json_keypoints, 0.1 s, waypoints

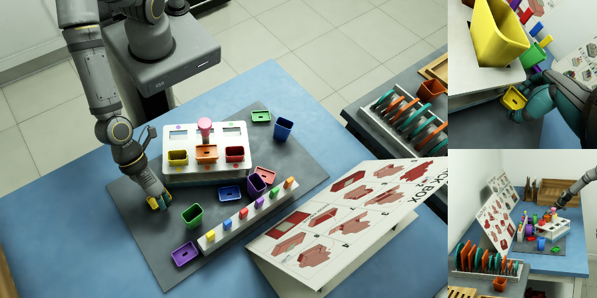R 489 -219 31, 0 0 -100, 100 6 0, 46, tips 12 10 104, 18 69 105, 3 68 105. Base. Camera 817 -258 785, -40 29 -87, 56 83 2
{"arm": {"points": [489.8, -218.1, 150.7, 456.3, -220.3, 30.9, 522.3, -216.7, 30.6], "thumb": [12.4, 9.9, 104.2], "index": [17.8, 68.8, 105.5], "middle": [3.5, 68.3, 105.1]}, "base": [0.0, 0.0, 0.000]}

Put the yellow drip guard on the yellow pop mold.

{"arm": {"points": [489.5, -218.3, 145.4, 456.4, -220.6, 25.6, 521.6, -217.0, 25.3], "thumb": [12.6, 10.0, 104.2], "index": [18.6, 68.2, 105.2], "middle": [3.5, 68.4, 105.1]}, "base": [-0.1, 0.0, 0.000]}
